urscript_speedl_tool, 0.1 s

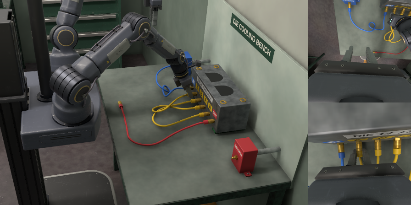R 203 979 1544, 38 92 10, 25 0 -97, 18. L 19 688 1724, 0 100 0, 24 0 -97, 40. Base. Camera 1034, 2 56 83, 100 -3 0

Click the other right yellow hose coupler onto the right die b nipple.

speedl(in_tool([-0.007, -0.001, -0.004, 0.00, 0.00, 0.00]), a=5) # right
rq_move(233) # right
speedl(in_tool([0.000, 0.000, 0.000, 0.00, 0.00, 0.00]), a=5) # left
rq_move(163) # left
set_base([0.003, 0.000, 0.00])
